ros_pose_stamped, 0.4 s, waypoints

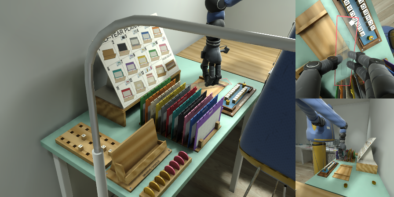R 579 -340 111, 0 0 -100, -88 48 1, 10, tips 0 -17 176, 15 16 177, -15 16 178. Base. Camera -93 763 856, 58 -60 -56, -72 -69 0
pose: {position: {x: 0.5785, y: -0.3399, z: 0.1110}, orientation: {x: 0.512, y: -0.859, z: -0.003, w: 0.001}}
gripper: {position: 0.0101}
thumb: {thumb_x: 0.0000, thumb_y: -0.0166, thumb_z: 0.1756}
index: {index_x: 0.0152, index_y: 0.0163, index_z: 0.1774}
middle: {middle_x: -0.0152, middle_y: 0.0158, middle_z: 0.1779}
base: {forward: 0.0000, left: 0.0000, turn_left: 0.000}

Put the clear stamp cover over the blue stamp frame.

pose: {position: {x: 0.5769, y: -0.3420, z: 0.1118}, orientation: {x: 0.512, y: -0.859, z: -0.004, w: 0.000}}
gripper: {position: 0.0000}
thumb: {thumb_x: 0.0000, thumb_y: 0.0030, thumb_z: 0.1663}
index: {index_x: 0.0152, index_y: 0.0015, index_z: 0.1716}
middle: {middle_x: -0.0152, middle_y: -0.0007, middle_z: 0.1709}
base: {forward: 0.0002, left: 0.0001, turn_left: -0.166}
